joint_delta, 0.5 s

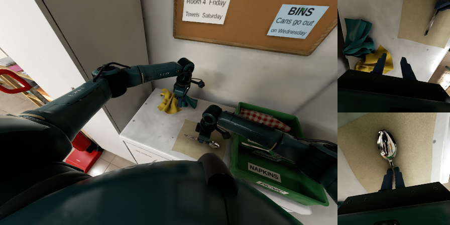R joints 60 20 -86 86 61 -82 -16, 439 -50 20, 1 -1 -100, -99 11 -1, 9. L joints 77 16 -86 60 -100 84 -53, 574 102 124, -1 -1 -100, -99 12 0, 40. Torso joints 506. Base. Camera 103 24 580, 62 20 -75, 31 -95 0

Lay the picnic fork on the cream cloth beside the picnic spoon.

R507503505511506489504514 B500500500
